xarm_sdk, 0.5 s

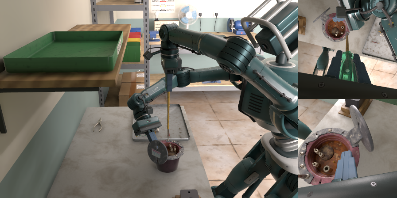R 494 39 100, -37 62 -69, 80 59 10, 0. L 443 -24 333, -1 -1 -100, 1 -100 1, 23. Base. Camera 568 956 703, -5 -92 -39, -100 5 -1
right.set_servo_cartesian([494.2, 39.1, 100.1, 171.8, -45.6, 132.0])
right.set_gripper_position(0)
left.set_servo_cartesian([442.6, -24.4, 332.9, 179.6, 0.3, 0.8])
left.set_gripper_position(179)
base.move(0.0, 0.0, 0.0)

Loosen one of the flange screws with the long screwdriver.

right.set_servo_cartesian([495.3, 38.0, 94.2, 172.6, -45.1, 131.3])
left.set_servo_cartesian([443.4, -24.4, 323.9, 180.6, 0.8, 57.7])
left.set_gripper_position(2)
